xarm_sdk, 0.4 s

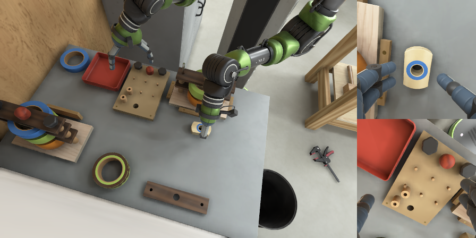R 503 -237 955, 5 1 -100, -83 55 -4, 120, tips 0 -69 146, 12 68 147, -12 68 147. L 517 90 874, -3 -1 -100, 90 43 -3, 57, tips 0 38 145, 12 -36 146, -12 -36 147. Base. Camera 820 149 1521, -38 -20 -91, -58 82 6
right.set_servo_cartesian([502.6, -237.4, 955.4, -177.8, 2.1, -123.4])
right.set_gripper_position(809)
right.move_thumb(0.0, -69.1, 145.6)
right.move_index(11.5, 68.3, 146.8)
right.move_middle(-11.5, 67.8, 147.0)
left.set_servo_cartesian([516.8, 89.8, 874.2, -178.3, -0.1, 115.4])
left.set_gripper_position(382)
left.move_thumb(0.0, 37.6, 145.3)
left.move_index(11.5, -36.2, 146.4)
left.move_middle(-11.5, -36.1, 146.6)
base.move(0.0, 0.0, 0.0)

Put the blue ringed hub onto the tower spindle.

right.set_servo_cartesian([502.5, -237.4, 955.5, -177.8, 2.0, -123.3])
right.move_thumb(0.0, -69.1, 145.5)
right.move_index(11.5, 68.5, 146.9)
right.move_middle(-11.5, 67.6, 147.1)
left.set_servo_cartesian([517.8, 89.6, 852.6, -178.7, -0.4, 115.4])
left.set_gripper_position(386)
left.move_thumb(0.0, 38.1, 145.3)
left.move_index(11.5, -36.5, 146.4)
left.move_middle(-11.5, -36.5, 146.6)
